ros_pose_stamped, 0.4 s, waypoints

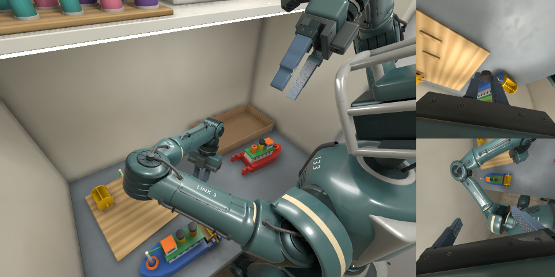R 196 159 544, -5 54 -84, 24 -81 -53, 110. L 377 231 105, -20 39 -90, -89 -46 0, 24. Base. Camera 18 450 710, 60 -42 -68, -56 -83 2
right_pose: {position: {x: 0.1960, y: 0.1592, z: 0.5437}, orientation: {x: -0.951, y: -0.124, z: -0.012, w: 0.282}}
right_gripper: {position: 0.1100}
left_pose: {position: {x: 0.3774, y: 0.2310, z: 0.1051}, orientation: {x: -0.833, y: 0.506, z: 0.192, w: 0.116}}
left_gripper: {position: 0.0245}
base: {forward: 0.0000, left: 0.0000, turn_left: 0.000}

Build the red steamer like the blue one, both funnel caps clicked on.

right_pose: {position: {x: 0.1962, y: 0.1592, z: 0.5433}, orientation: {x: -0.951, y: -0.124, z: -0.012, w: 0.283}}
left_pose: {position: {x: 0.3867, y: 0.0723, z: 0.1359}, orientation: {x: -0.685, y: 0.694, z: 0.155, w: 0.158}}
left_gripper: {position: 0.0176}
